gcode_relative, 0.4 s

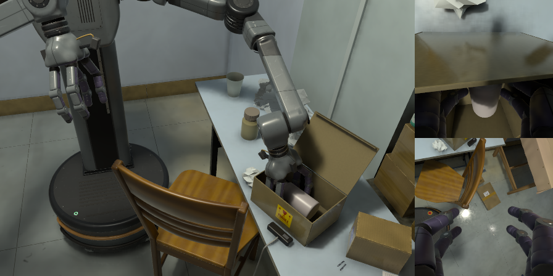R 586 14 386, 38 18 -91, 89 -36 29, 99, tips 22 -59 176, 22 59 176, -22 59 176, -22 -60 176. L 712 579 36, 24 30 -92, -42 89 18, 65, tips 22 44 176, 22 -40 175, -22 -43 176, -22 44 176. Camera 1411 88 957, -73 21 -65, 26 97 3

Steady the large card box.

T1 G91 G1 X0.0 Y-0.1 Z0.0 A0.0 B0.0 C0.0 S99.7
T2 G91 G1 X-0.2 Y-0.3 Z18.9 A0.0 B0.0 C0.0 S84.8
T2 M100 (index) 0.0 -3.5 0.4
